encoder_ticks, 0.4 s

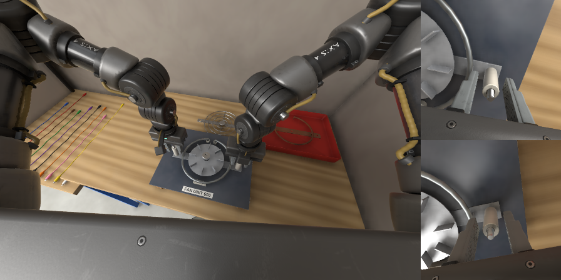R joints 113 8 -114 134 -60 3 43, 351 -90 119, 0 0 -100, -18 -98 0, 36. L joints 111 21 -115 131 -64 4 6, 397 156 116, 0 0 -100, 18 98 0, 36. Torso joints 749. Base. Head 3 55. Camera 123 4 583, 57 3 -82, 5 -100 0
3331,2135,756,3573,1364,2083,2534,36,3310,2286,734,3536,1320,2090,2116,36,749,0,0,2048,2082,2675

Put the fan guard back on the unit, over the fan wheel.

3403,2163,798,3533,1357,2197,2491,44,3406,2320,751,3519,1317,2205,2178,40,748,0,0,2048,2082,2675
